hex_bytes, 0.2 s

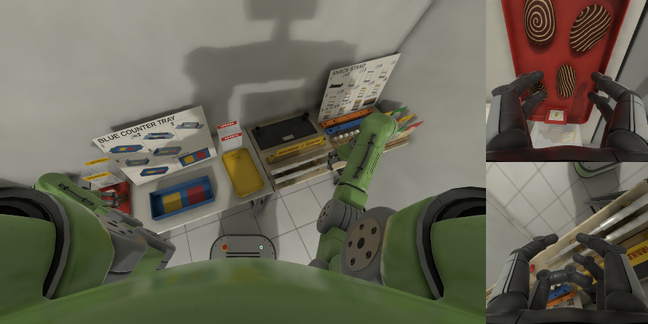R 400 658 332, 0 100 0, -96 0 26, 26, tips 18 -21 146, 18 22 146, -18 17 145, -18 22 97. L -613 784 192, 0 100 0, -92 0 -40, 72, tips 19 44 147, 18 -44 146, -18 -44 146, -18 44 146. Base. Head 0 62. Camera 819, 0 88 47, 100 0 0

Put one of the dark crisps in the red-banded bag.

800800800800800800C9F8008008008008008008008008008008008007FF7FC80B8008017F27218007E67D68008217CD8008247D08007D87CE800800800800800
